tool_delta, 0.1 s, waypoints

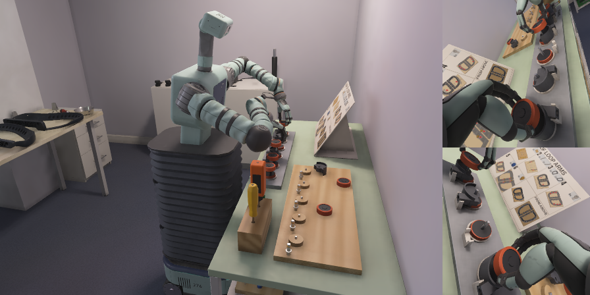R 218 566 1348, 0 100 -1, 97 0 23, 43, tips 13 10 104, 20 66 105, 5 65 105. L 301 566 1616, -1 100 0, -47 0 88, 43, tips 13 -11 105, 20 -67 105, 5 -66 105. Base. Camera 661, -2 40 92, 100 5 0

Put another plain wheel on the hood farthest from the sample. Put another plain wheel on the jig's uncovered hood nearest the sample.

R500500500500500500485t501522496i499489498m500489496 L500500500500499500486t501479496i499511499m500511498 B500500500
